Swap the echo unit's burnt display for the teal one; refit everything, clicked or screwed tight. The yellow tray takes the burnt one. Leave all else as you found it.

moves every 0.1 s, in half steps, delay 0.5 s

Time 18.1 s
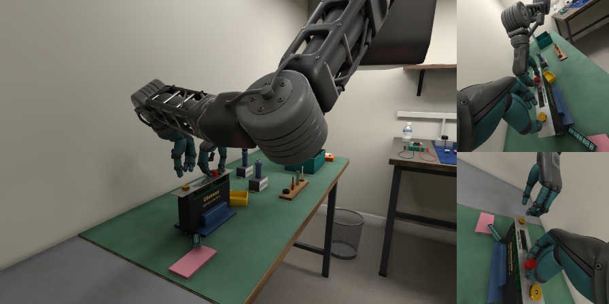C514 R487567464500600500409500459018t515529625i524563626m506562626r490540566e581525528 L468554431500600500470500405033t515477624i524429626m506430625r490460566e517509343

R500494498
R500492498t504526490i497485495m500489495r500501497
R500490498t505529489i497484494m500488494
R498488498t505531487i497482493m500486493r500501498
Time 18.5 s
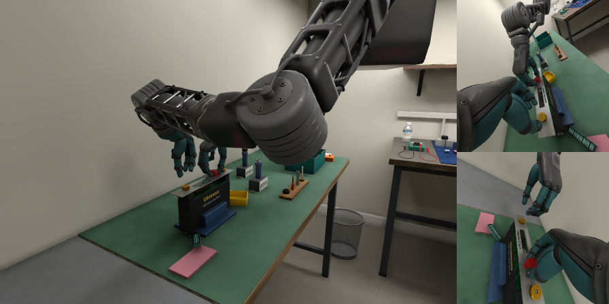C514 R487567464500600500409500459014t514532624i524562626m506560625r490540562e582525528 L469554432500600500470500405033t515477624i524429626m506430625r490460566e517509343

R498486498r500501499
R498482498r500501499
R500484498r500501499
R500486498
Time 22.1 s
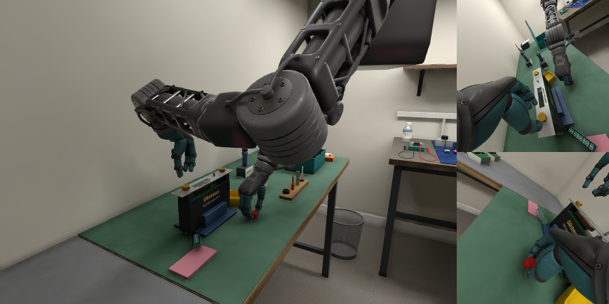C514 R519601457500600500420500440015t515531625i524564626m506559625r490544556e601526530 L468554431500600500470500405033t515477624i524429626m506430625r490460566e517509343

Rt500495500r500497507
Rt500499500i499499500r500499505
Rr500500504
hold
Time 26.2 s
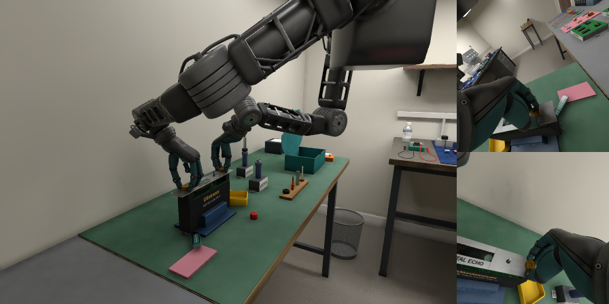C514 R494567474500600500435500576017t516529625i524562626m506561626r490540566e590532498 L468567434500600500403500526017t515470625i524436626m506438626r490460566e494497374

R498500500500424500500m500494497r500500497 L500500500500422500500t502486496m499507497r500500497
R498500500498404500500r500500497 L500500500500400500500r500500497
R498500498498394500500t502515495r500501497 L502500498500390500500
R500500498498392500500t502514496r500501497 L500500500500390500500t503484495r500499497e545516408
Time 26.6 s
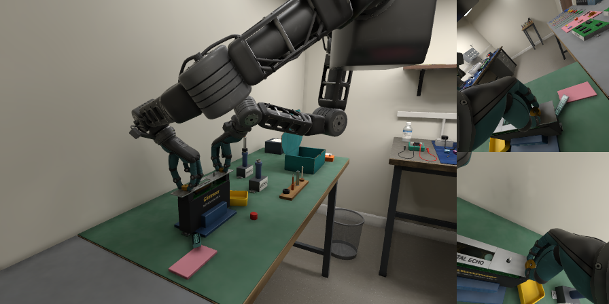C514 R494567474500600500434500575015t516531624i524561626m506560625r490540564e590532498 L468567434500600500403500525015t515468624i524438625m506439625r490460564e494497374

R500500498498394500500t502516495r500501497 L500500500500390500500t503482494i498510497m500507497
R500500498498394500500t503518494i498491497m500493497r500501498 L500500500500390500500t503480493i498511497m500508497r500499498
R500500498498396500500t503520494i498490497m500492497 L502500500502392500500t502485496i499508498m500505498r500499499
R500500498498398500500t503518494m500493497r500501499 L502500500502396500500t502482494i499509497m500506497r500499499e559506437
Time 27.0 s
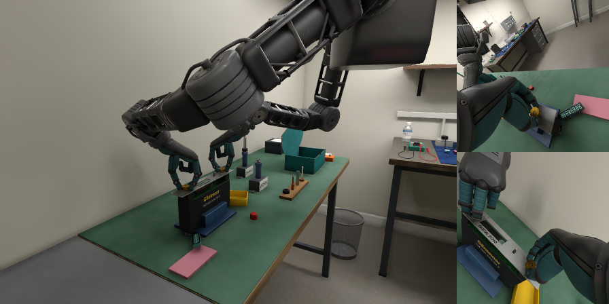C514 R494567474500600500403500523014t515531624i524560625m506560625r490540560e592530517 L468567434500600500407500463015t515469624i524438625m506440625r490459560e498500364

R502500498498398498500t502520493m499493497r500501499 L502500500500402500500t503479493i498510497m500507497r500499499e563518457
R502502498498398498500t502521493i498489496m499492497e427464510 L502502500500408502500t504478492i498511496m500508496
R502500498498398498500 L502502502500408502500
R502500496498398498500 L502500502500408500500e563548509
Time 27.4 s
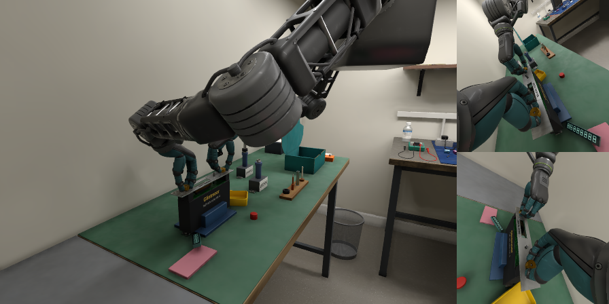C514 R494567474500600501415501448014t515531624i524560625m506560625r490542557e586520541 L468567434500600499463499407014t515469624i524439626m506440625r490458557e508503346

R502500498500396500500 L502500504500402500500
R502500498500394500500 L500500502500396502500
R502500498500408498500 L500500502500408502500
R502500498500430498500t501518494i497490496m500494497 L500500502498428500500t505482494i498509497m500507497
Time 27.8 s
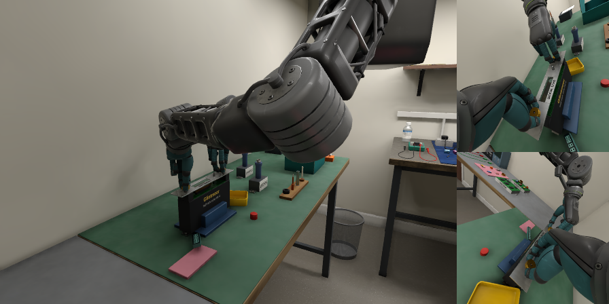C514 R493567474500600501472501404014t516531624i525560626m506560625r490543556e571509550 L468567434500600500532500405014t514468624i524439625m506440625r490457556e521506336

R502500498500458498500t501507498i499496499m500497499 L500500502498454500500t502492498i499504499m500503499
R502500498502482500500t500499500i500501500m500501500 L500500504498480500500t500501500i500499500m500499500
R502500498502512500500t500497500i501503500m500503500 L500500504498512500500t500502500i500497500m500497500
R502500500500540500500t500496500i500504500m500505500 L500502502498542500500t500504500i500495500m500496500
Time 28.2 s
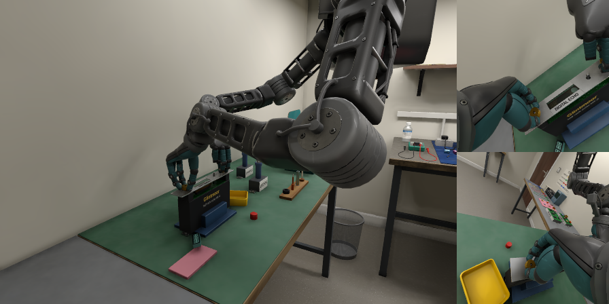C514 R493566474499600500544500410014t516531624i525560626m506559625r490543556e555505543 L468567434500600501586500449014t514468624i525440625m506440625r490457556e535518341

R500502500500570500500t499492500i500510500m500509500r500499504 L500502500498574500500t501508500i500491500m500491500r500501504
R500502500500594500500t499494500i499508500m500508500r500499505 L500502500500598500500t502507500m500493500r500503506
R500500500500604500500t499498500r500499505 L498500498500602498500t501503500i499496500r500503507
R500500500500604500500r500499505 L498500498500596498500r500501505
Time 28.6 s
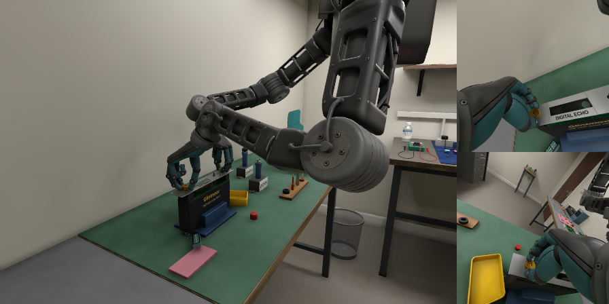C514 R493566474500600500565500424017t516528624i525561626m506560625r490543556e547503537 L468566434500600501596500474017t513471624i525438625m506438625r490457556e542524350

R500500500500600500500r500499505 L498500500500592498500r500500504
R500500500498598500500r500499504 L498500498502588500500
R500500500498598500500m501501501 L500500498502592498500
R500500500500600500500 L500502500500598498500
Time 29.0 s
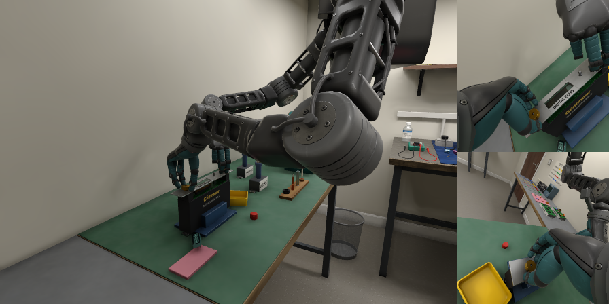C514 R494567474500600501515501401033t515522624i524571626m506569625r490542560e557506544 L469567434500600500567500426033t514478624i525430625m506430625r490460561e533516339

R500498500500602500500 L500500502500604498500
R500500500500606500500 L502500502500608500500
R500500500502608500500 L502500500500610500500
R500500502502608500500 L500500500500612500500
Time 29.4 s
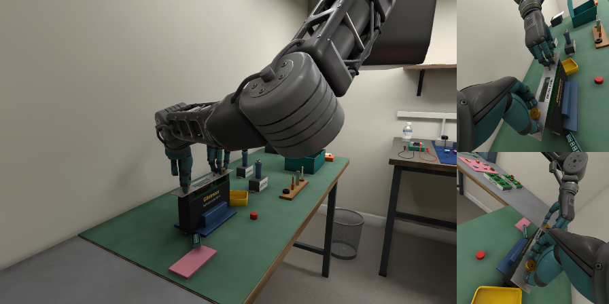C514 R493567474500600500445500416033t515523624i524571626m506570625r490541566e573510550 L468567434499600500507500400033t515478624i524429625m506430625r490460565e518504336

R500500502502608500500t500505500i500494500m500494500 L498500500498612500500t500495500i500505500m501504500
R502502502502610498500 L500500502498612500500
R502502498502598498500t500505500i500494500m500494500e485520387 L500500500498598500500t500495500i500505500m500504500
R502502496502576498500t500504500i500494500m500494500 L498500500498578500500t500496500i500505500m500505500
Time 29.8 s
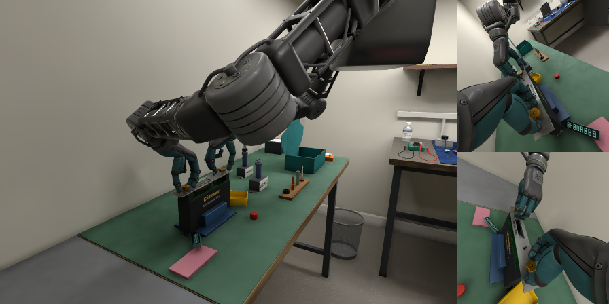C514 R494567474500600499403500476033t515523624i524571626m507571626r490540566e586520540 L469567434500600500436500423033t515478624i524429625m506430625r490460566e507503348

R502500498502548498500t500504500i500494500m500494500 L498500500498552500500t500496500i500505500
R502500498502526498500t500499500i500494500m500494500 L500500500498526500500t500496500i500505500m500505500
R500502500502498500500t500501500i500498500m500497499 L500500500500496500500t500498500i500500499m500505500
R500502498500466500500t501510497i499495498m499495497r500500499 L500500500500466502500t501496499i499504499m500501500
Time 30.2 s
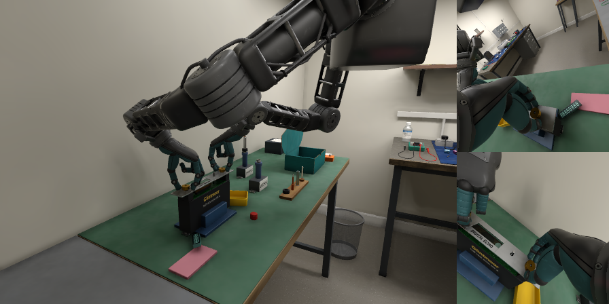C514 R493566474500600499414500551024t515527624i524566626m507566626r490540566e591530515 L469567434500600501400500493025t515473624i524434625m507433625r490460566e497500366

R502502498500436500500t502518494i498492496m499492495r500500497 L500502500500436502500t501488496i499508497m499505497r500499498
R500500498500412500500t501519494i498491496m499491496e514486603 L500502500500410500500t502482494i498511497m499507496r500500497
R500500500500398500500i498490496m500491496r500500497 L500502500500394500500t502486495i498509497m500505497r500500497
R500500500498392500500t501519494i498489497m500490496r500500497 L500500500500388500500t504484495i498509497m500505498r500500497e543518410
